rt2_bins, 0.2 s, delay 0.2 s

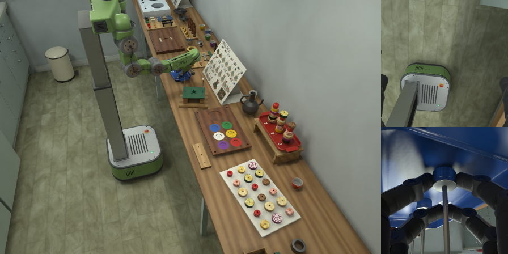R 458 47 884, -31 47 -82, -85 -53 2, 18, tips 19 -17 146, 18 18 146, -18 6 142, -18 -6 142. L 95 750 1008, 0 0 -100, 100 10 0, 126, tips 18 74 147, 18 -74 147, -18 -74 147, -18 74 147. Base. Camera 4 -1731 2141, 20 67 -71, 96 -29 0

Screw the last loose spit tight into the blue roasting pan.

0 131 128 127 128 128 61 248 128 128 128 128 128 128 128 128 128 128 128 128 128 128 128 128 128 128 0 128 128 128 128 128 128 128 128 128 128 128 128 128 128 128
